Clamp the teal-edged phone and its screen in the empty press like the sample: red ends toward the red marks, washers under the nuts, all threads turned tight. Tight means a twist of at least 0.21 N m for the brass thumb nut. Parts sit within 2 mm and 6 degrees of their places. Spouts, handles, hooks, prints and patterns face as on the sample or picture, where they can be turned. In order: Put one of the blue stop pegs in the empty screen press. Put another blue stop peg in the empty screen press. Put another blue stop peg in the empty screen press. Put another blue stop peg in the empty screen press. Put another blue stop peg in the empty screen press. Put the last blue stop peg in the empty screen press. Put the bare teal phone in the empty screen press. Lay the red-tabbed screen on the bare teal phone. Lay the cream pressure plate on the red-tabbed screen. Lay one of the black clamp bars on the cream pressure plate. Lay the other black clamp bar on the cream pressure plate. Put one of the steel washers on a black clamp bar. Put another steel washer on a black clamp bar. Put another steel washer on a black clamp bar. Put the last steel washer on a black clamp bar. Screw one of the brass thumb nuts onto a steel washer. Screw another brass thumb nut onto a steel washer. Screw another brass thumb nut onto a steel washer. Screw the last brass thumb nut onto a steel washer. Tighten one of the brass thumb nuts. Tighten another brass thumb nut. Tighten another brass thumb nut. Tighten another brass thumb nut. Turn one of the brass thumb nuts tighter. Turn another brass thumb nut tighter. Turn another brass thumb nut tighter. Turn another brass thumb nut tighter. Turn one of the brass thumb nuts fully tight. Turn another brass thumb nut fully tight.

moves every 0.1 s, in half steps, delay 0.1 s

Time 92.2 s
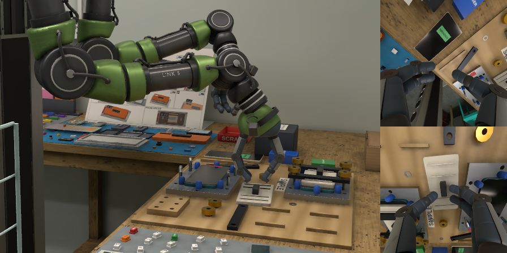C512 R539592568500600500401500517022t500480646i512519647m488519647e442535537 L528573647500600500547500412028t500523629i512478630m488478630e441536632

R498522498t500505500i500495500m500495500
R498514498i500494500
Rt500505500i500494500m500495500
Rt500505500i500494500m500494500
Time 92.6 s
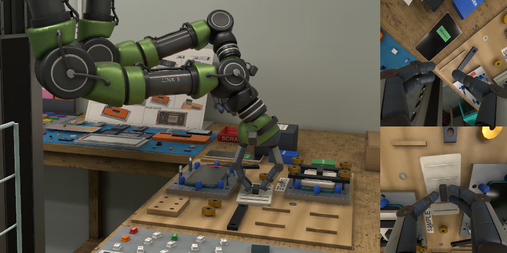C512 R539597568500600500401500517016t500483646i512516647m488516647e442535537 L528573647500600500547500412028t500523629i512478630m488478630e441536632

Rt500503500i500494500m500494500
Rt500500499i500499500m500497500
Rt500506497i500495497m500496498
R498502500t500511495i500492496m500494496
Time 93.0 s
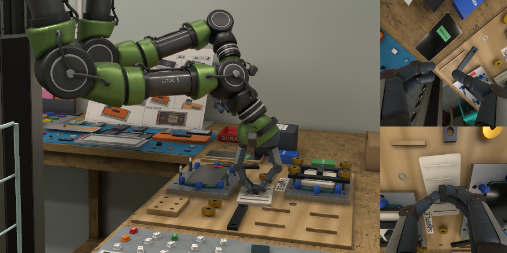C512 R539597568500600500401500517012t500484646i512513648m488512648e442535537 L528573647500600500547500412028t500523629i512478630m488478630e441536632

Rt500515494i500489495m500491496
R498492500i500490496m500491496
R498480498
R498458498
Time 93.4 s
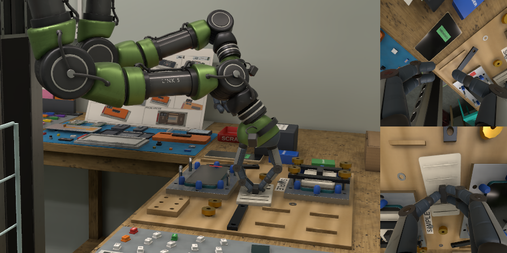C512 R539597568500600500401500517009t500486645i512512647m488512646e442535537 L528573647500600500547500412028t500523629i512478630m488478630e441536632

R498432498
R491420506
R477426518500502500500
R453448536500504500500
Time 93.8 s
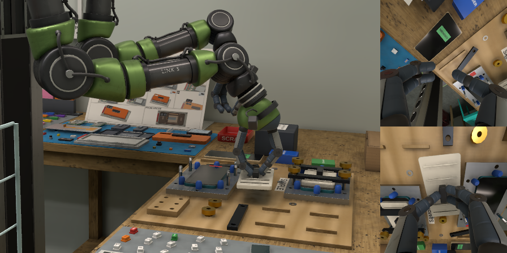C512 R538587568500600501401500517009t500486645i512512647m488512646e441535537 L528573647500600500547500412028t500523629i512478630m488478630e441536632

R430470554500506500500
R410488569500508500500
R401496579500510500500
R405504574500510502500
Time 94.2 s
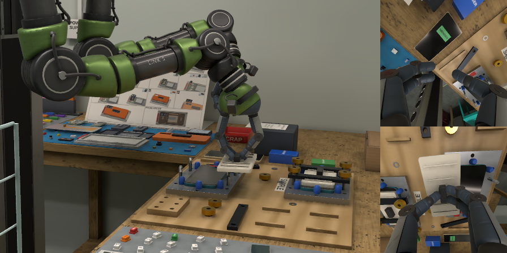C512 R527582577501600500402501521009t500486645i512512647m488512646e436536537 L528573647500600500547500412028t500523629i512478630m488478630e441536632

R421516561500508502500
R444526542
R467534524
R485530510500502500500
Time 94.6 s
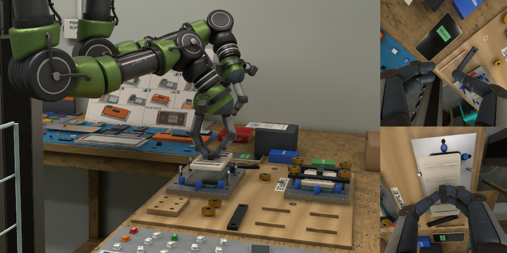C512 R514585587500600500403500525009t500486645i512512647m488512646e431536536 L528573647500600500547500412028t500523629i512478630m488478630e441536632

hold
hold
R498500498502500500500
hold
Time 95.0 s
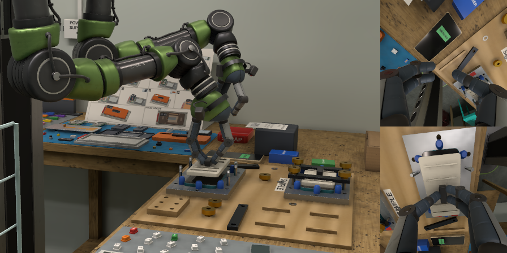C512 R513588588500600500403500526009t500486645i512512647m488512646e431536536 L528573647500600500547500412028t500523629i512478630m488478630e441536632

R498498498
hold
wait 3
R496506501
R496514501498502500500
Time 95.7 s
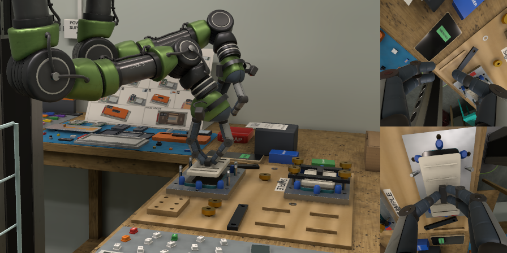C512 R513588588500600501403500525009t500486645i512512647m488512646e431536536 L528573647500600500547500412028t500523629i512478630m488478630e441536632

R496520501
R498520500
hold
hold
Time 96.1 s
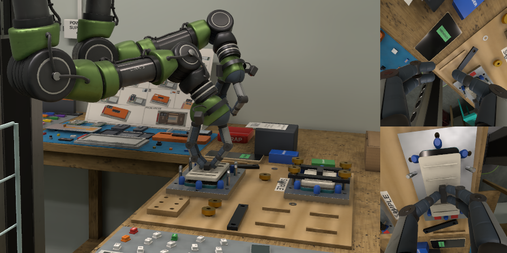C512 R513590588500600500403500526009t500486645i512512647m488512646e431536536 L528573647500600500547500412028t500523629i512478630m488478630e441536632

R498500498
hold
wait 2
Rt500509497i500492497m500493497 L496502488500506500500
R498498498t500502499i500498499m500498499 L496508472500512500500
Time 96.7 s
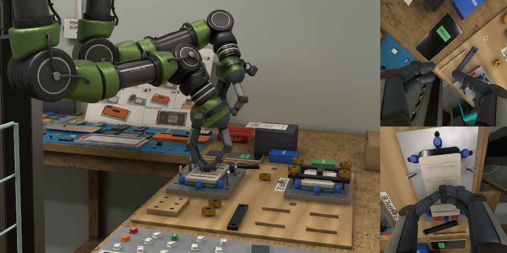C512 R513592588500600500404500526009t500486645i512512647m488512646e431536536 L528573647500600500547500412028t500523629i512478630m488478630e441536632

Rt500499500i500501500m500501500 L493516446500526500500
Rt500498500i500502500m500502500 L489526423500538500500
R498496500t500497500i500503500m500503500 L489542405500550500500
R498492500t500497500i500503500m500503500 L488558401500552500500
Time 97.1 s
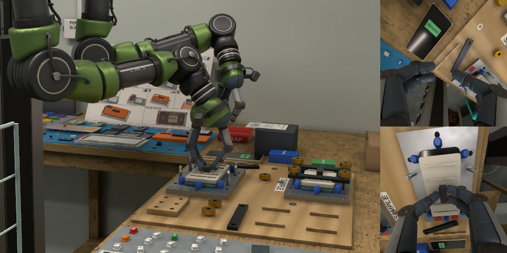C512 R513591588500600500404500526013t500484645i512514647m488514647e431536536 L527576638500600500533500406028t500523629i512478630m488478630e440536633

R498486500 L489574419500542500500
R497480496t500499500i500503500m500502500 L491584445500528498500
R500478486m500502500 L493576471
R503476471 L496558488
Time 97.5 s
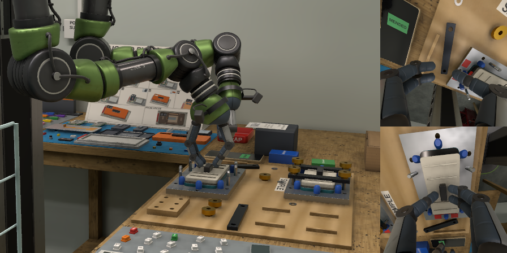C512 R513589588500600500404500526018t500482645i512517647m488517647e431536536 L526589625500600501510501401028t500523629i512478630m488478630e438536635

R510478440 L497534496
R517480408500498500500t500499500
R521484381
R523484369
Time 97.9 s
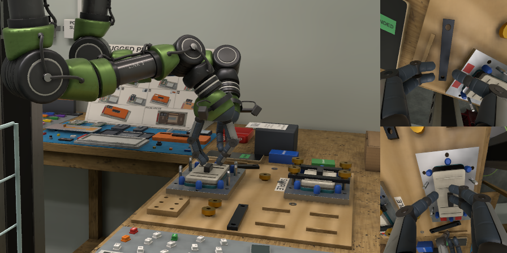C512 R516586578500600500403500526020t500481645i512518647m488518647e429536533 L526595624500600500509500400028t500523629i512478630m488478630e438536635

R523484365500498498500
R525484364
R525484364
R525486364498498498500
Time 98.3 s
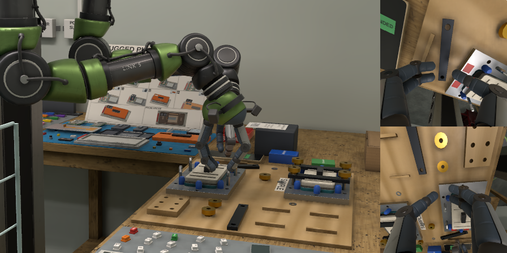C512 R520583555500600501403500525021t500481645i512518647m488518647e423537529 L526595624500600500509500400028t500523629i512478630m488478630e438536635

R523486369
R523488379
R517490404
R511492433
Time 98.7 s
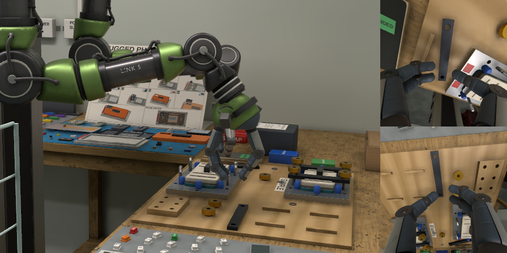C512 R524581533500600500403500524021t500481645i512518647m488518647e422537529 L526595624500600500509500400028t500523629i512478630m488478630e438536635

R504494463500498500500
R501496484
hold
hold
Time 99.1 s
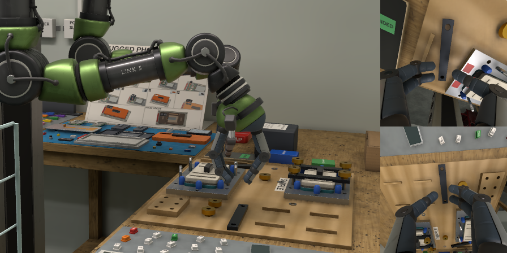C512 R525581527500600500403500523021t500481645i512518647m488518647e423537529 L526595624500600500509500400028t500523629i512478630m488478630e438536635

L498500500
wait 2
L498508500
L498518500498500502500
L498530500
L498536500
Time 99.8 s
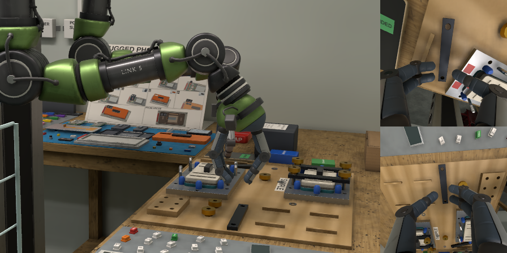C512 R525581527500600500403500523021t500481645i512518647m488518647e423537529 L526596624500600500509500400028t500523629i512478630m488478630e438536635

L500532500
L498524500
hold
hold
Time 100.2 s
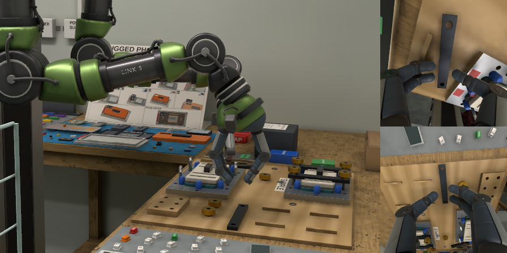C512 R525581527500600500403500523021t500481645i512518647m488518647e423537529 L526602624499600500509500400028t500523629i512478630m488478630e439536635

hold
L498500500t500496500i500504500m500504500
Li500505500m500505500
Lt500495500
Lt500495500i500505500m500505500
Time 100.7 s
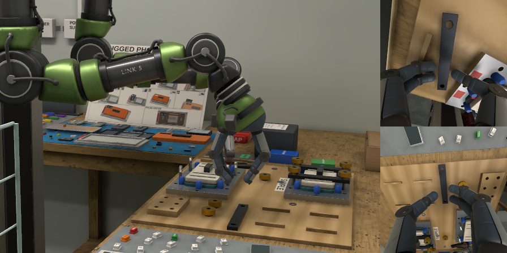C512 R525581527500600500403500523021t500481645i512518647m488518647e423537529 L526603624499600500509500400023t500521629i512480630m488480630e439536635

Lt500496500i500505500m500505500
Lt500496500i500505500m500505500
Lt500495500i500505500m500505500
Lt500500501i500501500m500501500
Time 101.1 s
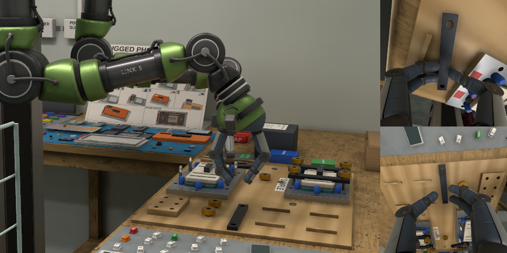C512 R525581527500600500403500523021t500481645i512518647m488518647e423537529 L526603624499600500509500400013t500516629i512485631m488485631e439536635

Lt500498499i500502499m500502499
Lt500498498i500502498m500502498
Lt500496498i500504498m500504498
Lt500496498
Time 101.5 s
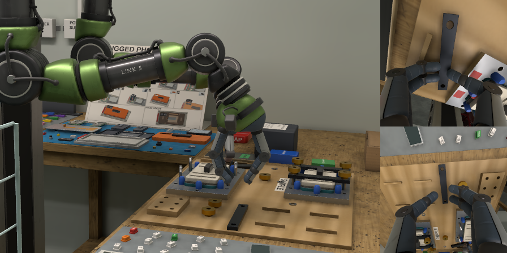C512 R525581527500600500403500523021t500481645i512518647m488518647e423537529 L526603624499600500509500400010t500514628i512486630m488486631e439536635

Lt500495498i500505498m500505498
hold
Lt500494497
hold
Lt500493497i500506497m500507497
Rt500497501i500503501m500503501
Rt500484505i500516504m500516504 Lt500492496i500507497
Rt500465505i500533504m500536504
Rt500453500i500548500m500544501 Lt500491495i500508496m500508496
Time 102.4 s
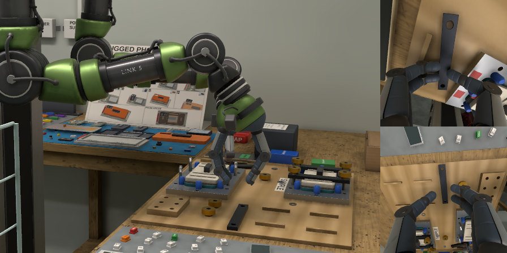C512 R525581527500600500403500523036t500473648i512526649m488526649e423537529 L526603624499600500509500400010t500514629i512486631m488486631e439536635

Rt500462497i500539497m500542497
Rt500474495i500528495m500527495 Lt500490494i500509495m500509495
hold
Ri500506498
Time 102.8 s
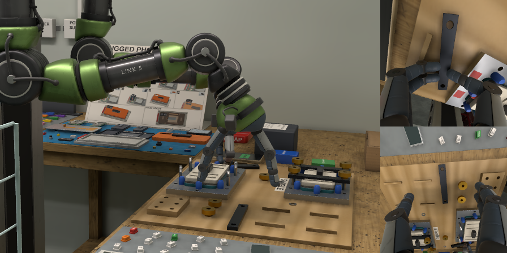C512 R525581527500600500403500523121t500431647i512568649m488569649e423537529 L526603624499600500509500400010t500514629i512486631m488486631e439536635

Rt500498499
Rt500508500i500492500m500492500 L498494500
Rt500512500i500488500m500488500 L498484500
R498502500m500489500 L492466489500506498500
R498504500t500510499i500490499m500490499 L483450470500514498500
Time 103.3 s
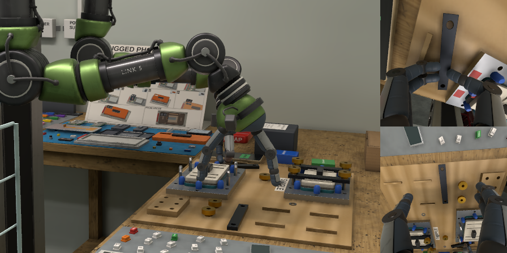C512 R525581527500600500403500523118t500432646i512567648m488567647e423537529 L525602624499600500509500400010t500514629i512486631m488486631e439536635

R498508500t500510499i500490499m500489499 L468442442500524500500
R498510500t500510500i500489500m500489500 L452444417500534500500
R498512500498502500500t500511500i500489500m500488500 L444452404500540500500
R498516500t500512498i500488497m500487496 L444460404500540500500
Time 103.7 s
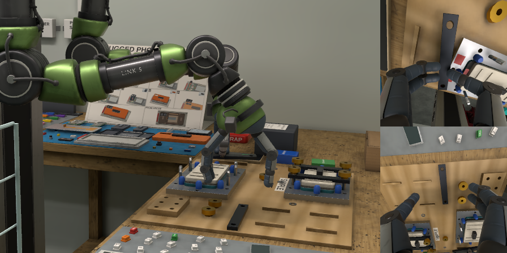C512 R526582527500600500403500523093t500444646i512554647m488554646e423537529 L521593616500600500497500400010t500514629i512486631m488486631e436535637

R498520500t500511496i500488494m500488493 L452472419500534500500
R498522500t500512490i500487488m500487487 L464488439498524500500
R498524500t500513485i500488486m500488487 L478498463498516500500
R498524500t500512488i500489490m500489491
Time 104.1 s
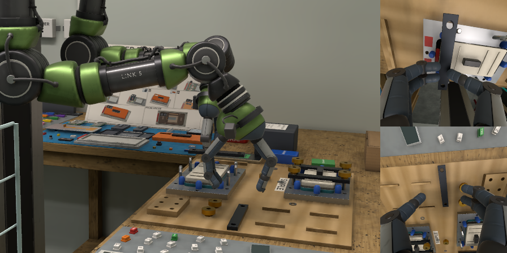C512 R525585527500600499403500524063t500458642i512539641m488538640e423537529 L513588602500600501477501403010t500514629i512486631m488486631e434535641

R498524500t500511493i500490495m500490496 L495500493
R498524500t500510497i500490498m500491498
R498524500t500511499i500488499m500489499
R498522500t500506499i500494499m500494499
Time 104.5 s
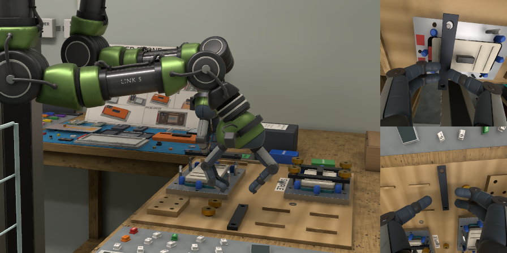C512 R526589527500600499403500524039t500471630i512527631m488527631e422537529 L512589600500600500474500404010t500514629i512486631m488486631e434535641

R500520500t500505500i500495500m500495500
R498516500t500501500i500499500m500500501
R498514500t500503498i500498499m500498499
R498510500t500503500i500498500m500498500
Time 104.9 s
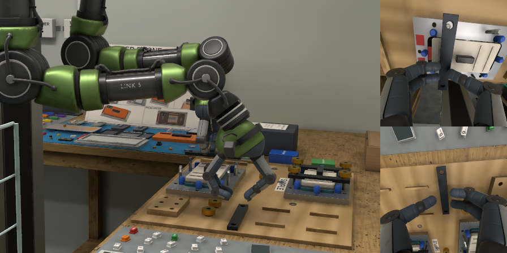C512 R526593527499600499403500524022t500479629i512519631m488519631e422537529 L512589600500600500474500404010t500514629i512486631m488486631e434535641

R498508500t500504499i500497499m500497499
R498506500t500507497i500495498m500495498
Rt500501500i500499500m500499500
Rt500499501i500501501
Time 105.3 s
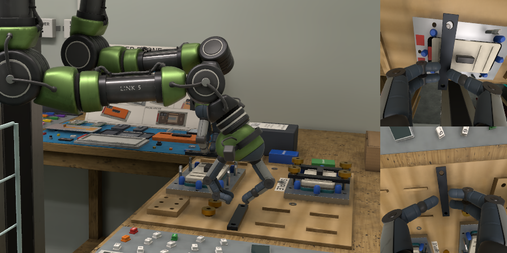C512 R525595527500600499403500524016t500483628i512516630m488516630e422537529 L512589600500600500474500403010t500514629i512486631m488486631e434535641

hold
Rm500501501
Rt500499501
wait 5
R498508498502500498500t500494500i500506500m500507500 L498506502
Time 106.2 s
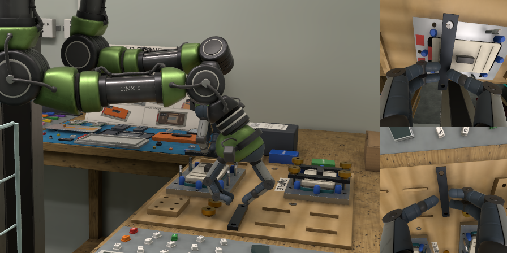C512 R526595527500600499403500524017t500482630i512517630m488516631e422537529 L512589600500600500474500403010t500514629i512486631m488486631e434535641

R498518498502498498500 L498514502
R498530498 L496520503
R498534500 L498522500
R498532500 L498522500
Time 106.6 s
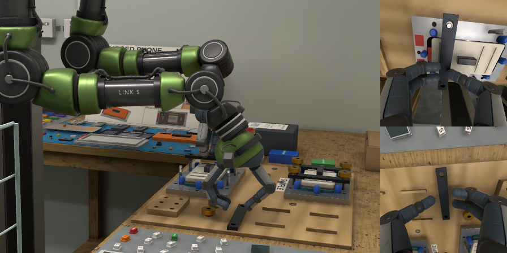C512 R525598527500600500403500523029t500477630i512522630m488522631e422537529 L512591600500600500474500404010t500514629i512486631m488486631e434535641

R498524500 L498522500
R498514500 L498514500500498498500
hold
hold
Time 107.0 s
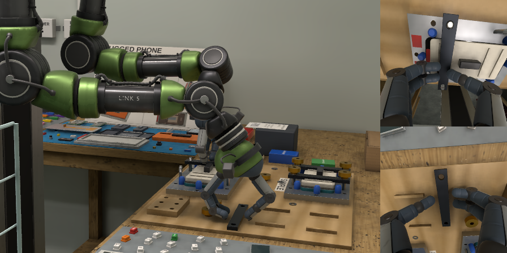C512 R526602527500600500403500523029t500476630i512522631m488523630e422537529 L512594600500600500474500403010t500514629i512486631m488486631e434535641

L498500500500500500500
hold
Rt500505500i500495500m500496500
hold
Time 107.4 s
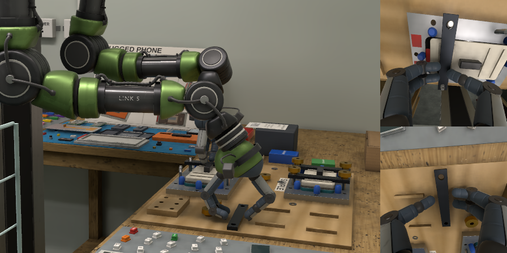C512 R525602527500600500403500523029t500476630i512522631m488522630e422537529 L512595600500600500474500403010t500514629i512486631m488486631e434535641

Rt500505500i500495500m500496500
Rt500505500i500495500m500496501
Rt500505500i500495500m500496501
Rt500505500i500495500m500495500
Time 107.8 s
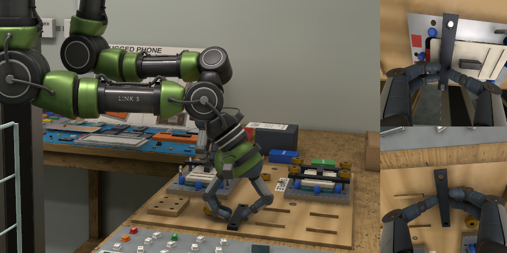C512 R525603527500600500403500523018t500483630i512516631m488518631e422537529 L512595600500600500474500403010t500514629i512486631m488486631e434535641

Rt500505500i500495500m500495500
Rt500500499i500499500m500495500
Rt500501499m500499499
Rt500504498i500496498m500497498
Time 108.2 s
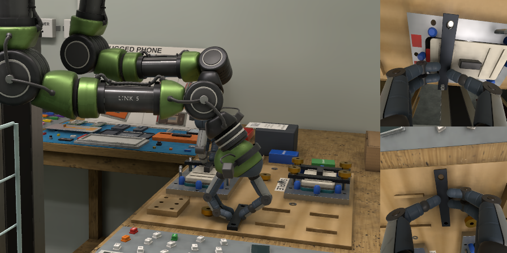C512 R525602527501600500403501523011t500486630i512514631m488514631e422537529 L512595600500600500474500403010t500514629i512486631m488486631e434535641

Rt500509495i500494496m500495496
Rt500511493i500491495m500492495
hold
Rt500511494
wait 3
R498490500 L498496500t500492496i500507497m500507497
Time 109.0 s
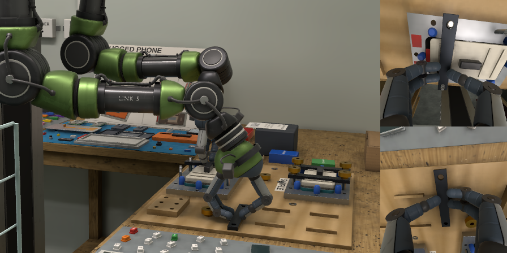C512 R525602527501600500403501523011t500487629i512514631m488514631e422537529 L512595600500600500474500403010t500514629i512486631m488486631e434535641

R498480502500504500500 Lt500497499i500502499m500503499
R497474509500522500500 Lt500501500i500499500m500499500
R495472517500546500500 Lt500502500i500497500m500497500
R494472527502574498500 Lt500504500i500496500m500496500
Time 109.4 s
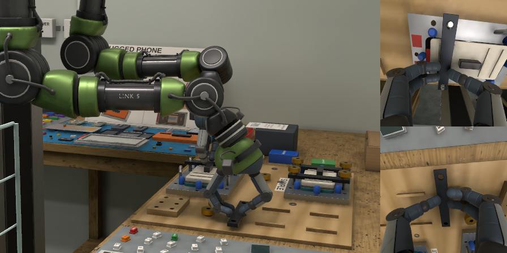C512 R525600527500600500404500527010t500487629i512514631m488514631e422537529 L512594600500600500474500403010t500514629i512487631m488487631e434535641

R498474537503598493500 Lt500506500i500494500m500494500
R509474543506612487500 L498498500
R522474547509618480500 L500494500
R538474548514620475500 L500486500498500500500
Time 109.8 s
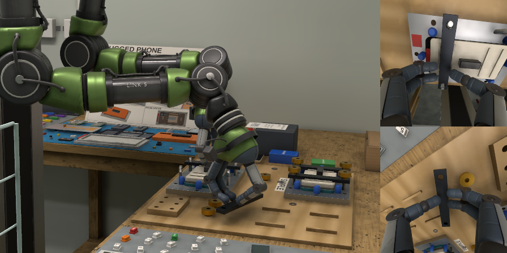C512 R525596533503600501428502569010t500487629i512514631m488514631e425537530 L512594600500600500474500403021t500519629i512481631m488481631e434535641

R549474551518622473500 L500482500i500501500m500501500
R549474553524620474500 L507484505496500501500t500498499i500503499m500503499
R547474553530620475500 L520490513t500499501i500502500m500502500
R545474555539616476500 L549498528496500501500t500497499i500502499m500502499
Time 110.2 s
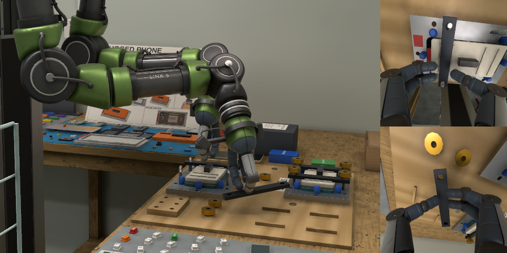C512 R533592541520598503490499599010t500487629i512514631m488514631e437536533 L512592600500600499474499403022t500520629i512481631m488481631e434535641

R546474557545616477500 L576506544t500500501i500500501m500499500
R540474558550614482500 L600510557496500501500i500499500m500499500
R532476558555612487500 L614514565m500499500
R522476559558610493500 L618514568498500500500
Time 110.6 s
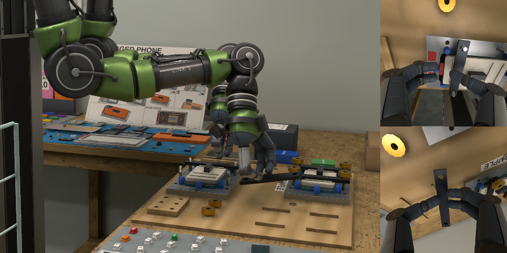C512 R541588551537593507552473581010t500487629i512514631m488514631e447533536 L524593606499600496474496403019t500519629i512482631m488482630e443536637

R514474559561608498500 L621514570
R499474555560606506500 L616512568500502500500
R488472553559606515500 L610510563i500501500
R473472549556606523500 L585508549
